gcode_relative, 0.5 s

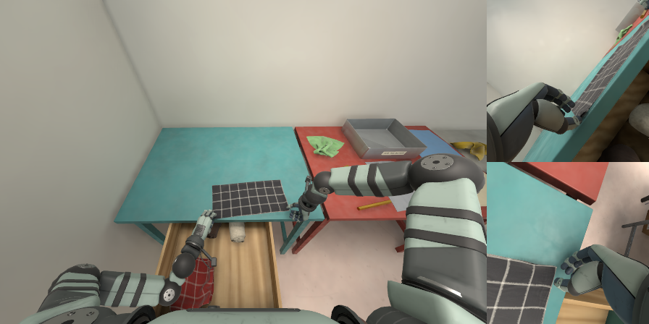R 450 -209 829, 33 58 -74, -36 -65 -67, 17, tips 13 24 104, 17 54 105, 3 55 105, -11 54 102. L 412 129 826, 64 -17 -75, -72 19 -66, 17, tips 13 -24 104, 18 -54 105, 4 -54 105, -11 -54 102. Base. Head 0 48. Camera 133 0 1501, 67 0 -75, 0 -100 0

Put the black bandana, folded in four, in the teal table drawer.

T1 G91 G1 X-13.6 Y-22.9 Z42.1 A0.1 B0.0 C0.5 S17.4
T2 G91 G1 X-23.7 Y9.1 Z36.0 A-0.5 B0.1 C0.0 S16.9
